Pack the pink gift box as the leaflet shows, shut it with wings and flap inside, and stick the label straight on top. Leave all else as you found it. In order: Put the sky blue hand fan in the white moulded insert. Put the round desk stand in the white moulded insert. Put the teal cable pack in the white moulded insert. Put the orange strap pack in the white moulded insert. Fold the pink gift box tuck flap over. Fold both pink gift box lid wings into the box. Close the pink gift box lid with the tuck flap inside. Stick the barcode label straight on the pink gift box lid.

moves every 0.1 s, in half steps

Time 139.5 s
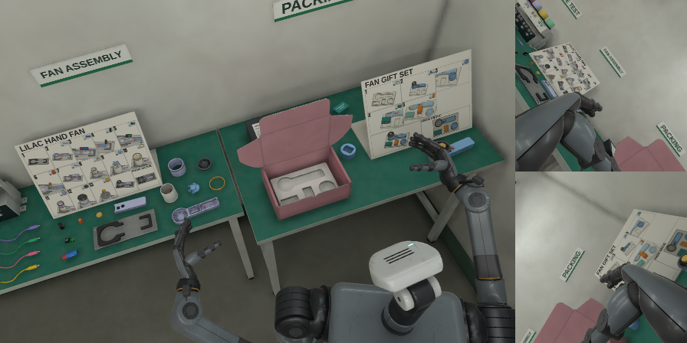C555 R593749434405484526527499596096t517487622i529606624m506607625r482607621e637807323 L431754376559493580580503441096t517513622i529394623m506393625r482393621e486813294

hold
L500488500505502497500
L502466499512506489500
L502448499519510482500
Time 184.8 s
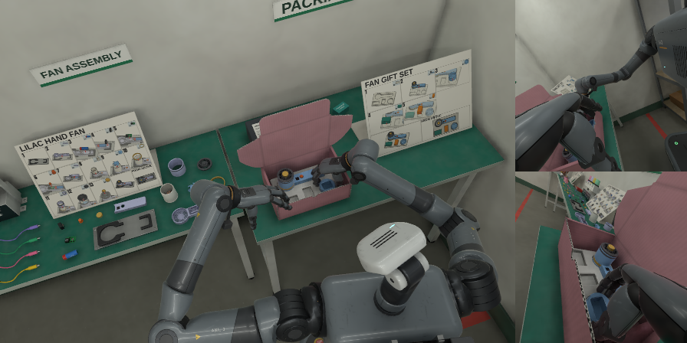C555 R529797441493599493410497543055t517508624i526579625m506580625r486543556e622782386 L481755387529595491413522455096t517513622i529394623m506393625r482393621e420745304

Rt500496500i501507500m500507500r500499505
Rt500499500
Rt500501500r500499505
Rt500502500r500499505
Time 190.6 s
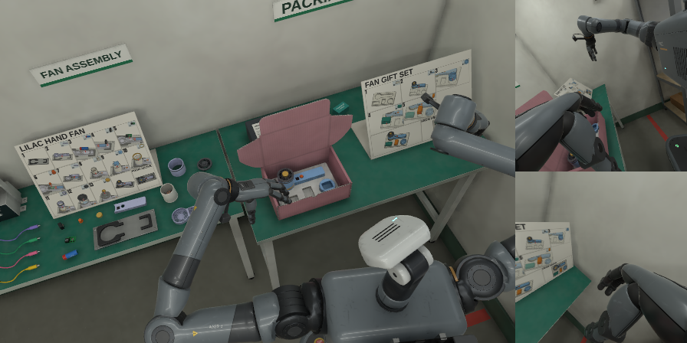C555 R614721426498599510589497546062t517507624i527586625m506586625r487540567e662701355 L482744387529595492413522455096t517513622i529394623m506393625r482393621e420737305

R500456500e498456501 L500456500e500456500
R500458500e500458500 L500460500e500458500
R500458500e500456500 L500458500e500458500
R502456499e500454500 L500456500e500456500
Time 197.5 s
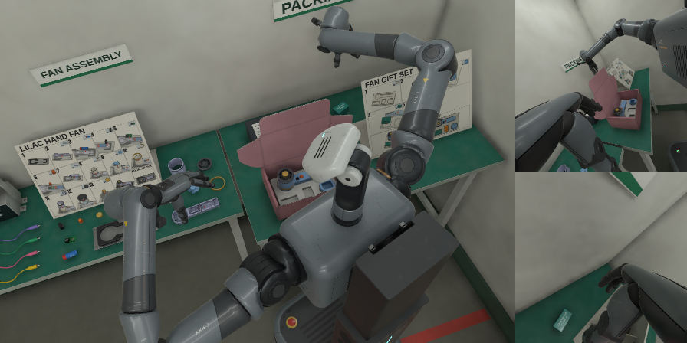C555 R553741536492599494577510562076t517500624i528593625m506593625r487540567e595679452 L434726385529595507447522418096t517513622i529394623m506393625r482393621e421717283

R499604498e502534516
R499606498e498538518
R500608500e491532519
R500604500e484530519
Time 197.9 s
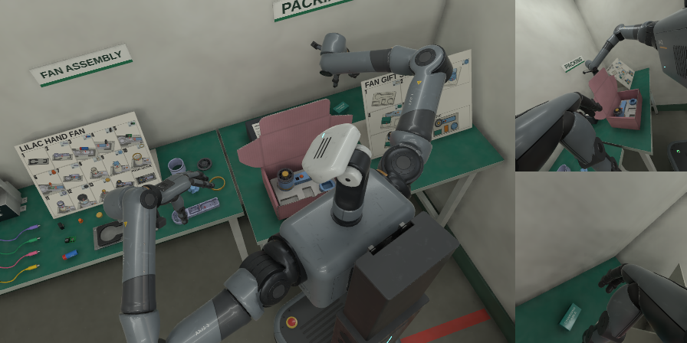C555 R553764535492600494577510563076t517500624i528593625m506593625r487540567e594686456 L434726385529595507447522418096t517513622i529394623m506393625r482393621e421716283

R502602499e481530518
R502598499e479532519
R500578500
R502554499
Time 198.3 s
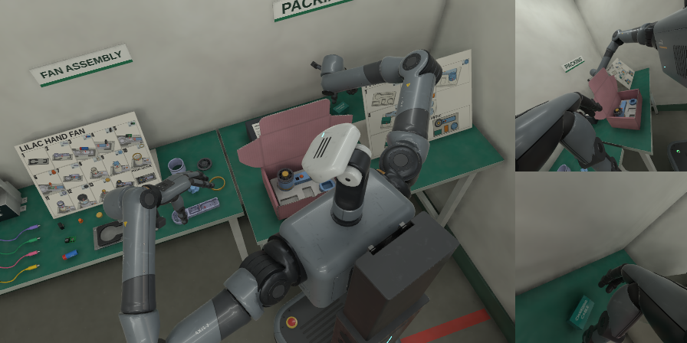C555 R553784535492599494578510562076t517500624i528593625m506593625r487540567e590693460 L434726385529595507447522418096t517513622i529394623m506393625r482393621e421716283

R500526500
hold
hold
hold
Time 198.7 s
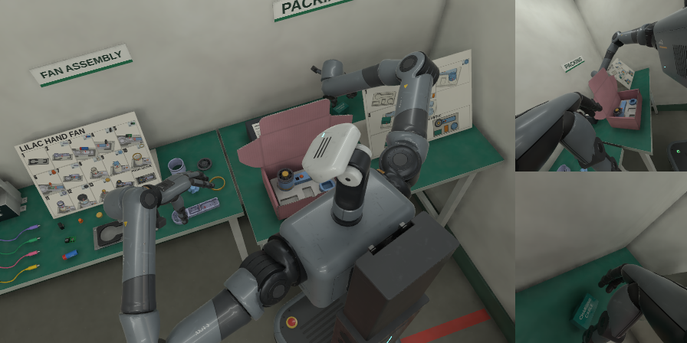C555 R553788535492600494577510562076t517500624i528593625m506593625r487540567e589694461 L434726385529595507447522418096t517513622i529394623m506393625r482393621e421716283

hold
R497516502
R493532505498500501500
R492542503
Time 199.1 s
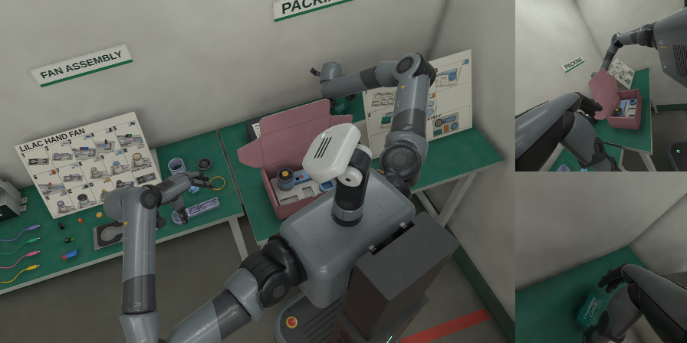C555 R552792536492599493578511562076t517500624i528593625m506593625r487540567e587696462 L434726385529595507447522418096t517513622i529394623m506393625r482393621e421716283

R497540502
R500534500
R500526500
R499516498
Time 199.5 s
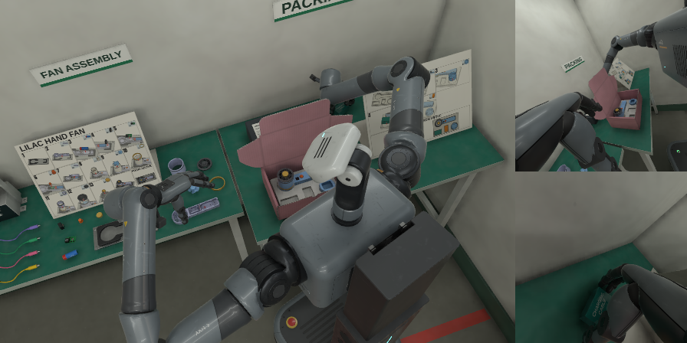C555 R551799536492599493577511562076t517500624i528593625m506593625r487540567e585700463 L434726385529595507447522418096t517513622i529394623m506393625r482393621e421716283

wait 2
Rt500503500i500497500m500497500
Rt500505500i500495500m500495500
Ri500495500m500495500
Rt500505500i500495500m500495500
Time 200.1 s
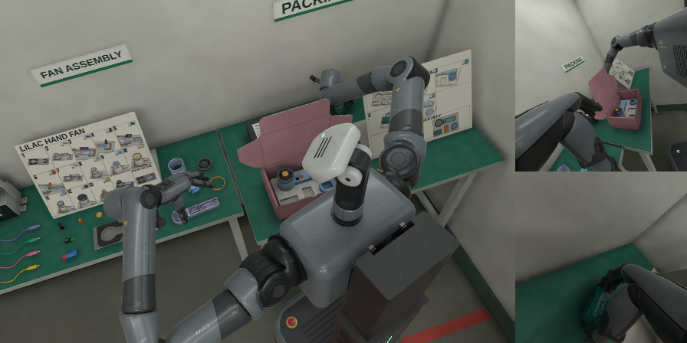C555 R551799536492599493577511562068t517504624i527588625m506589625r487540567e585700463 L434726385529595507447522418096t517513622i529394623m506393625r482393621e421716283

Rt500504500i500495500m500495500
Rt500504500i500495500m500495500
Rt500504500i500495500m500495500
Rt500504500i500495500m500495500
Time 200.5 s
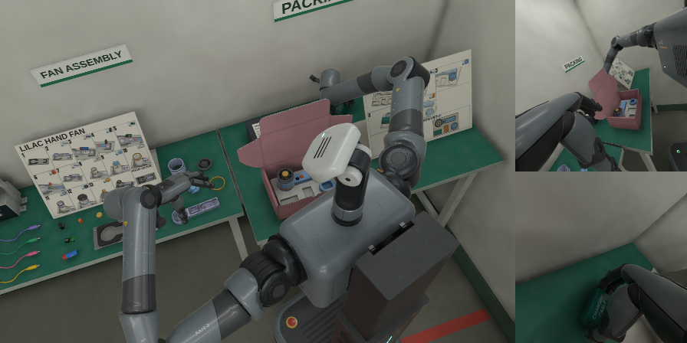C555 R551799536492599493577511562058t517508624i527582625m506583625r487540567e585700463 L434726385529595507447522418096t517513622i529394623m506393625r482393621e421716283

Rt500501500i500499500m500499500
Rt500508500i500497500m500497499r500500499
Rt501516499i500494500m500494499r500500497
Rt501520498i499492499m500492498
Ri499491499r500500497
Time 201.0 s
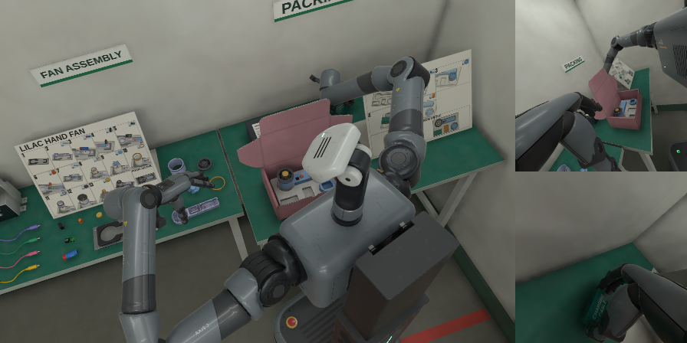C555 R551799536492599493577511562055t517510624i527582625m506582625r487540564e585700463 L434726385529595507447522418096t517513622i529394623m506393625r482393621e421716283

Rt501519498i499489499m500489498r500500497
Rr500500497
Rt502519498r500500497
Rr500500497
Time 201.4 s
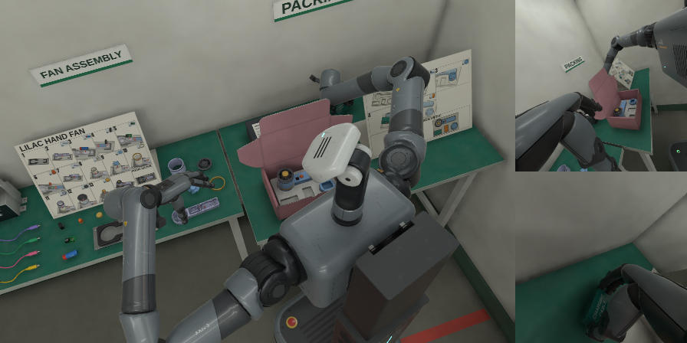C555 R551799536492599493577511562055t516510624i527581625m506582624r487541561e585700463 L434726385529595507447522418096t517513622i529394623m506393625r482393621e421716283

R500494500
R500468500m500490498r500501498
R501440502
R498416501
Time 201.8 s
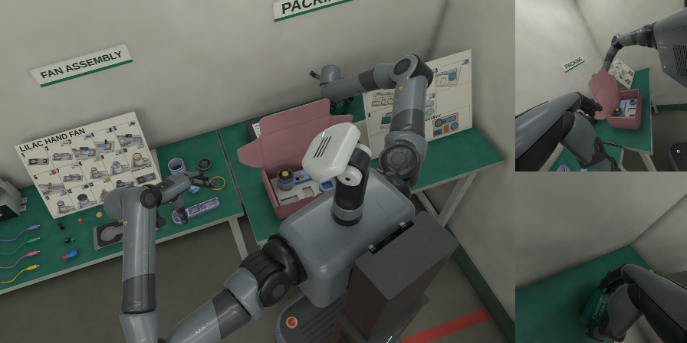C555 R552793536492599493577511562055t517510624i527581625m506582624r487541558e587697462 L434726385529595507447522418096t517513622i529394623m506393625r482393621e421716283

R500404500r500501499
R500400500
R500400500e516462481
R498400501
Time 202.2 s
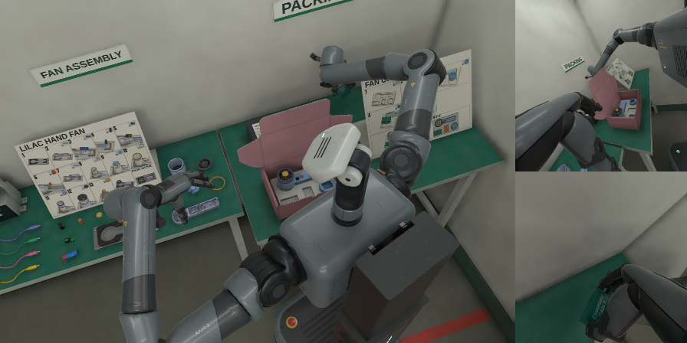C555 R552772536491599494577511562055t517510624i527581625m506582624r487542557e592689458 L434726385529595507447522418096t517513622i529394623m506393625r482393621e421716283

R498400501
R500402500
R498400501
R498398501e499470488
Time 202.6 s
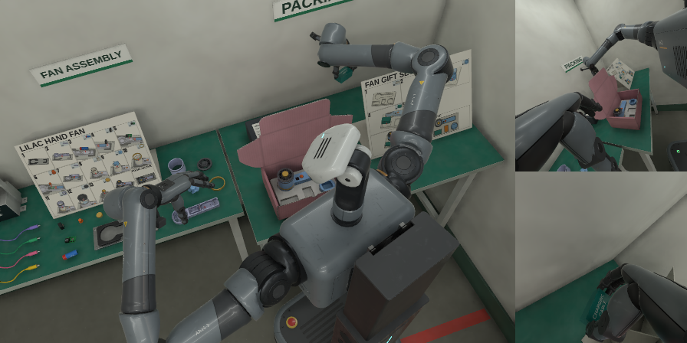C555 R551750536491599494577511563055t517510624i527581625m506582624r487542557e595684455 L434726385529595507447522418096t517513622i529394623m506393625r482393621e421717283

R500400500
R498402501
R500408500
R500426500
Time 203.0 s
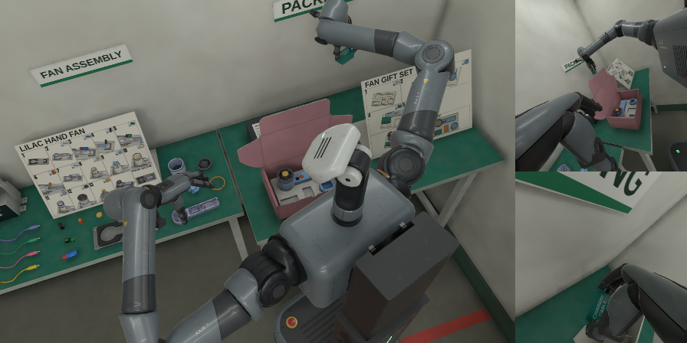C555 R551728536491599493577511563055t517510624i527581625m506582624r487542557e595679453 L434726385529595507447522418096t517513622i529394623m506393625r482393621e421716283

R498448501
R498476501
R498492501
hold
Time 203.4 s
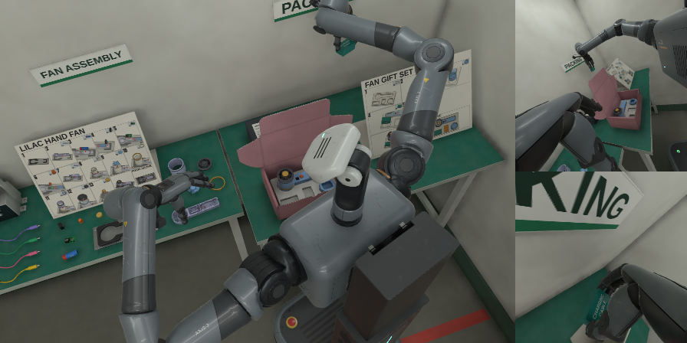C555 R551722536492599493577511563055t517510624i527581625m506582624r487542557e594678452 L434726385529595507447522418096t517513622i529394623m506393625r482393621e421716283

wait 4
R499500498
hold
hold
hold
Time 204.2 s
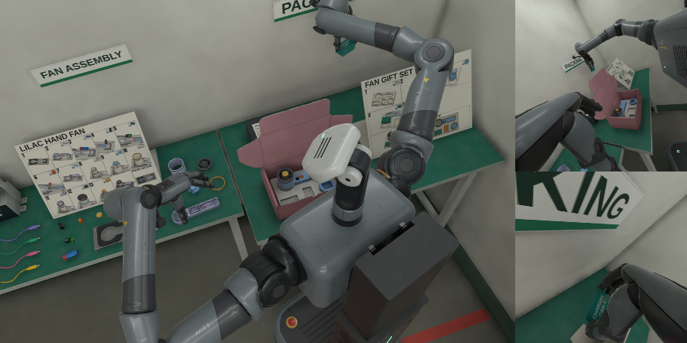C555 R551722536492599493577511563055t517510624i527581625m506582624r487542557e594678452 L434726385529595507447522418096t517513622i529394623m506393625r482393621e421716283

B497500496
B487500483
R505498497 B473501464
R513496494 L508496494 B460502447
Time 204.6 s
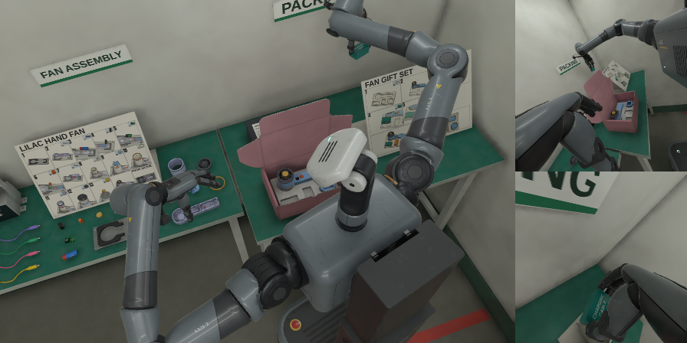C555 R568722529492599493582510557055t517510624i527581625m506582624r487542557e602678445 L440727386530595504441522422096t517513622i529394623m506393625r482393621e422716284

R516494491 B453503439
L507496495 B450503437
R498498497 B452503440
B458502449
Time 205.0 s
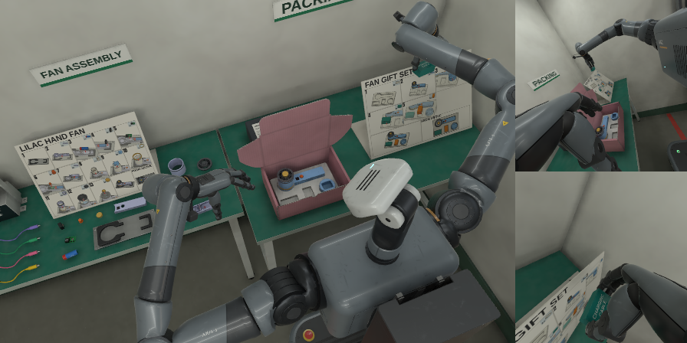C555 R615722499490599496591511540055t517510624i527581625m506582624r487542557e631678411 L461726384530595499427522435096t517513622i529394623m506393625r482393621e422716288

B469501463
R493502505 B483500481
B492500499
R491504511 L493504507 B488500518
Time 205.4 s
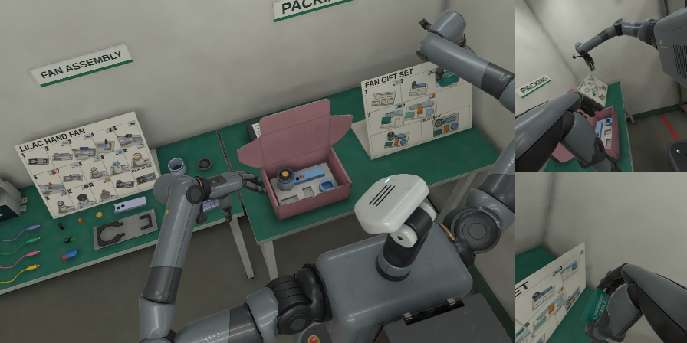C555 R624722489490599496592511536055t517510624i527581625m506582624r486542557e639678396 L466726381530595497424522438096t517513622i529394623m506393625r482393621e423716288

B477499536
R499492491 B465498552
R500488483 L502494479 B458498561
B454497563
